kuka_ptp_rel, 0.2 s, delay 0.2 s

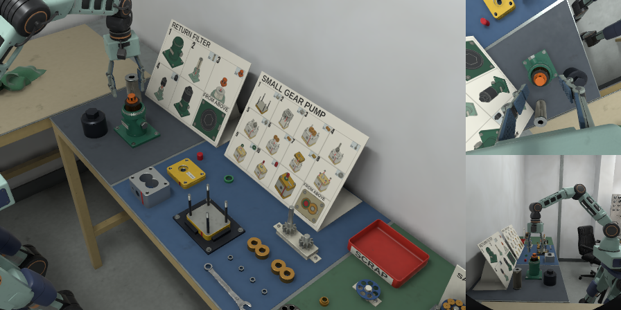R joints 23 39 43 87 -27 65 -49, 570 53 186, -1 2 -100, -96 29 1, 75. Torso joints 397. Base. Camera -114 -1197 1080, 51 56 -65, 74 -67 0

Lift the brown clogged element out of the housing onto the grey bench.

PTP_REL {A1 -0.80, A2 1.09, A3 -1.22, A4 0.70, A5 -0.56, A6 -1.92, A7 2.07}
